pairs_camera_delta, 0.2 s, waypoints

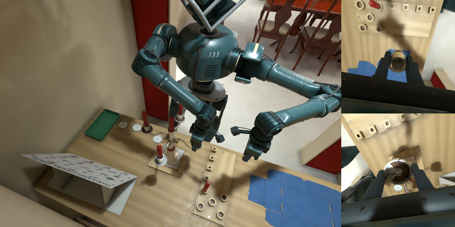R 121 137 835, -5 63 77, -46 67 -58, 55. L 304 165 727, -1 64 77, 50 -66 56, 30. Base. Camera 961, 1 -64 -77

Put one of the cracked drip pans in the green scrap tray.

R: position x=-6 y=-22 z=-31 rotation rx=-0.1 ry=+1.0 rz=+1.2 grip=-6 | L: position x=+0 y=+0 z=+0 rotation rx=+0.0 ry=-0.1 rz=+0.1 grip=-9 | base forward=+0 left=+0 turn_left=+0.0
